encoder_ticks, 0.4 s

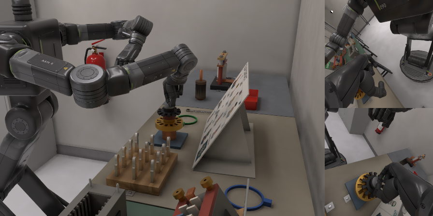R joints 76 24 -66 62 105 -87 -70, 528 -88 1040, 0 0 -100, -28 96 1, 2, tips 18 34 107, 18 59 109, 6 43 74, -10 40 66, -22 39 60. L joints 88 42 -80 108 121 -77 -56, 342 80 1102, 0 0 -100, 51 86 0, 29, tips 16 -16 107, 16 -78 108, 6 -43 74, -10 -40 66, -21 -39 59. Torso joints 377. Base. Camera 554 -1136 1430, -5 93 -36, 100 5 -1
2912,2316,1301,2755,3241,1055,1253,2,18,34,107,18,59,109,6,43,74,-10,40,66,-22,39,60,3051,2525,1136,3281,3427,1173,1414,29,16,-16,107,16,-78,108,6,-43,74,-10,-40,66,-21,-39,59,377,0,0,2048

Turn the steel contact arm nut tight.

2895,2439,1259,2998,3095,1292,1735,0,19,41,102,20,53,104,6,43,71,-10,40,63,-21,40,57,3051,2526,1137,3282,3428,1173,1415,30,16,-16,107,16,-78,108,6,-43,73,-10,-40,66,-21,-39,60,377,0,0,2048
